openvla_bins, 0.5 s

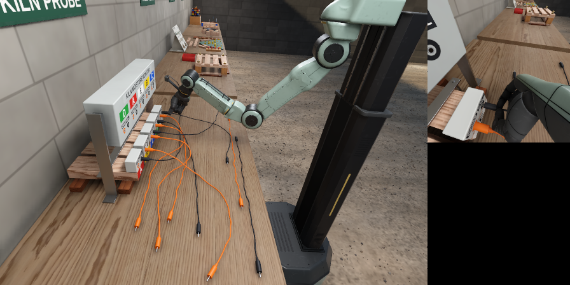R -241 -147 1249, -53 82 23, 5 -23 97, 0, tips 21 46 128, 25 65 130, 8 53 78, -13 50 70. Base. Camera 622, 6 -84 -53

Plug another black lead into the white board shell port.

117 129 124 128 128 128 0 128 129 127 128 127 127 128 129 127 128 128 127 128 128 128
